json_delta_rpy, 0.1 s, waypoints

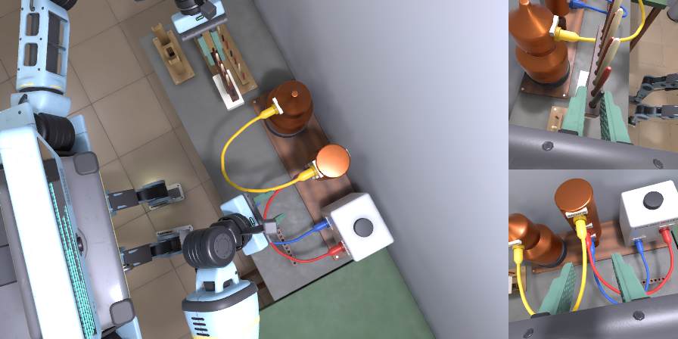R 499 -33 1188, 64 16 -75, 22 -97 -1, 44. L 463 343 1130, 13 -69 -71, -98 -17 -1, 17. Camera 469 7 2004, 1 6 -100, 97 -26 0

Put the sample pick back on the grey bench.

{"right": {"position": {"x": 0.4, "y": -0.9, "z": -0.6}, "rotation": {"roll": 0.2, "pitch": -0.1, "yaw": 0.0}}, "left": {"position": {"x": -55.1, "y": -56.3, "z": -0.8}, "rotation": {"roll": -0.1, "pitch": 0.0, "yaw": -7.9}, "grip": 0.00}}
